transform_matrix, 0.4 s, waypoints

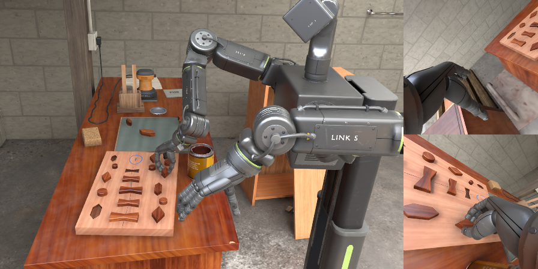R 470 -59 51, 0 0 -100, 87 -50 0, 17, tips 13 23 105, 20 53 106, 5 54 105, -8 34 48, -18 34 43. L 353 447 272, 0 0 -100, -100 0 0, 81, tips 13 10 103, 18 -89 104, 3 -90 105, -11 -90 102, -24 -88 86. Base. Camera 393 1040 720, -3 -90 -44, -100 1 4
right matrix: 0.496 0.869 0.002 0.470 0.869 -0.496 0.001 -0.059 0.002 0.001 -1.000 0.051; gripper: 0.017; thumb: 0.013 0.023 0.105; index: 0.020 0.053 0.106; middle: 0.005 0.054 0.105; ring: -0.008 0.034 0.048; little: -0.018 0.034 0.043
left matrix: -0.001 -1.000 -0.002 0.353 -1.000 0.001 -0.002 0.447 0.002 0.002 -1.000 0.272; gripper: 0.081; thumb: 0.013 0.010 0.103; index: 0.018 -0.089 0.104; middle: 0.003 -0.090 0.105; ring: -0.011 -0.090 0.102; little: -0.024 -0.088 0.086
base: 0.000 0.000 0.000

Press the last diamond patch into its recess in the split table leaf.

right matrix: 0.509 0.861 0.000 0.472 0.861 -0.509 0.001 -0.062 0.001 0.000 -1.000 0.046; gripper: 0.003; thumb: 0.015 0.036 0.102; index: 0.019 0.047 0.104; middle: 0.005 0.049 0.103; little: -0.018 0.034 0.044
